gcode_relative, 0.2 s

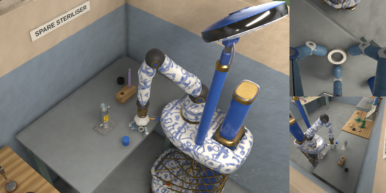R 302 175 0, 1 0 -100, -9 100 0, 47, tips 0 -31 132, 27 15 133, -27 16 133. Base. Camera -307 1059 1462, 38 -56 -73, -80 -59 4

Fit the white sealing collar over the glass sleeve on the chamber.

G91 G1 X0.1 Y0.3 Z-0.7 A0.0 B0.0 C0.0 S42.3
M100 (thumb) 0.0 3.0 0.1
M100 (index) -4.2 -2.3 -0.3
M100 (middle) 4.0 -1.7 -0.2
